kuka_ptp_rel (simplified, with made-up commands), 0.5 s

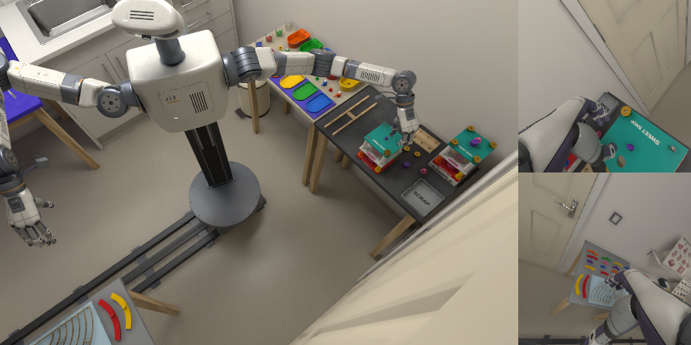R joints 41 123 -41 119 109 -46 8, 390 -487 405, 0 0 -100, 100 0 0, 96, tips 15 -12 123, 21 106 124, 4 106 125, -13 107 122, -28 104 102. L joints -25 62 48 69 83 -71 -42, 358 738 197, 0 -1 -100, -100 -1 0, 39, tips 15 -20 124, 24 -74 126, 6 -74 125, -10 -41 66, -21 -40 59. Torso joints 790. Base. Camera 891 60 1276, -46 9 -88, 30 95 -6

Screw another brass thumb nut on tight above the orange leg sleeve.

R: PTP_REL {A1 -0.04, A2 0.02, A3 0.06, A4 0.06, A5 -0.05, A6 0.01, A7 0.10}
L: PTP_REL {A1 -4.42, A2 -1.40, A3 5.72, A4 -4.11, A5 -7.90, A6 6.08, A7 13.27}
L: SET_little({little_x -0.4, little_y 1.1, little_z 0.7})
